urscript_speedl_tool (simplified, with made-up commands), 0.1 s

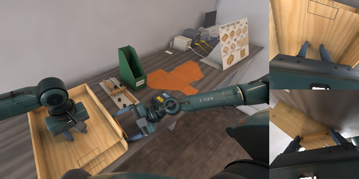R -50 441 272, -88 46 -11, 44 70 -56, 100. L -209 426 234, 0 100 0, -79 0 -61, 39. Base. Head -23 42. Camera 498, 0 67 75, 100 0 0

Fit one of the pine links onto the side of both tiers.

right: speedl(in_tool([-0.012, -0.006, 0.005, 0.00, 0.00, 0.00]), a=5)
right: rq_move(45)
left: speedl(in_tool([0.000, 0.000, 0.000, 0.00, 0.00, 0.00]), a=5)
left: rq_move(164)
set_base([0.000, 0.000, 0.00])
set_head([0.00, 0.00])
